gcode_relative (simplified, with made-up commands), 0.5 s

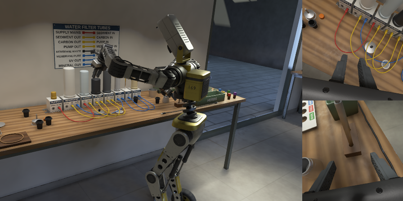R 239 -363 87, -39 -59 -71, -84 55 0, 74. L 525 253 325, 48 -9 -87, -17 -98 0, 24. Base. Camera -551 1558 727, 43 -85 -31, -88 -47 7

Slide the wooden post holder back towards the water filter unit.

T1 G91 G1 X-7.7 Y-11.9 Z-13.3 A-0.5 B0.0 C0.0 S73.5
